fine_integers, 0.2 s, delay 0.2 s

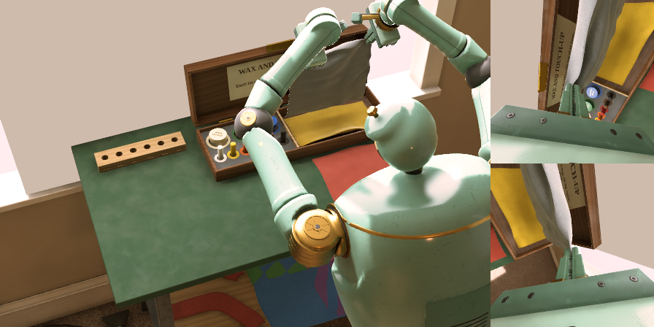R 677 -156 1067, 55 1 -84, 84 0 55, 3. L 679 46 1052, 54 1 -84, -84 2 -54, 2. Base. Camera -755 707 2272, 66 -23 -72, -34 -94 -2
67716,-15607,106667,18908,18987,5731,259,67873,4626,105191,-18799,19049,-5469,245,0,0,0

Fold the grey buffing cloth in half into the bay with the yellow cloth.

69791,-15635,105913,19000,18969,5672,283,69934,4594,104367,-18824,19066,-5443,517,1,-6,0
